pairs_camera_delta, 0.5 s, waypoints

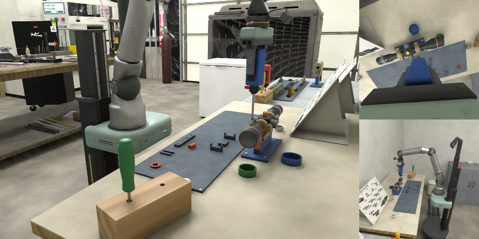R 226 -149 859, 1 96 29, -69 22 -69, 42. Base. Camera 378, -2 -96 -30

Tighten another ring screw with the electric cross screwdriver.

position x=+0 y=+4 z=+1 grip=-40 | base forward=+0 left=+1 turn_left=+0.0
